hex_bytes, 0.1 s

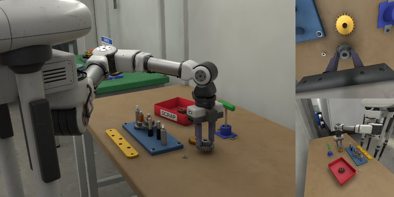R 165 476 1041, 0 100 -1, 90 0 44, 38. Base. Camera 1340, -2 30 95, 100 5 0

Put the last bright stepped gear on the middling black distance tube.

8527CB711800800800C07800800800
